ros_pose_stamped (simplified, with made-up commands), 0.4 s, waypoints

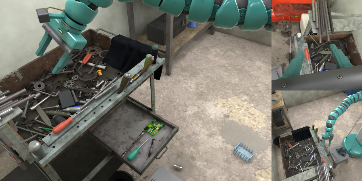R 803 228 782, 40 57 -72, 88 -4 47, 64. Camera 261 434 1136, 51 -51 -69, -76 -65 -8
pose: {position: {x: 0.8027, y: 0.2279, z: 0.7823}, orientation: {x: -0.615, y: -0.693, z: -0.374, w: 0.042}}
gripper: {position: 0.0644}

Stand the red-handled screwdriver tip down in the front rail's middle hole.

pose: {position: {x: 0.8024, y: 0.2283, z: 0.6876}, orientation: {x: -0.615, y: -0.693, z: -0.374, w: 0.042}}
